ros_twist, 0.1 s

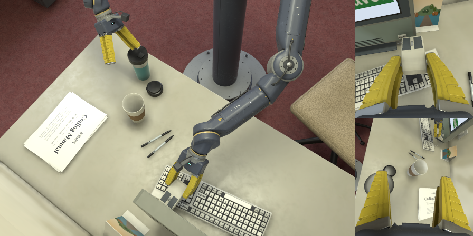R 524 -244 253, 47 57 -67, 88 -25 40, 110. L 886 117 109, 68 -19 -71, -29 -96 -2, 57. Camera 1184 344 1518, -36 -22 -91, -38 92 -7

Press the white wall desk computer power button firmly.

right_twist: {linear: {x: 0.000, y: 0.001, z: 0.000}, angular: {x: 0.00, y: 0.00, z: 0.00}}
right_gripper: {position: 0.110}
left_twist: {linear: {x: -0.176, y: -0.048, z: 0.004}, angular: {x: 0.04, y: 0.06, z: -0.04}}
left_gripper: {position: 0.048}
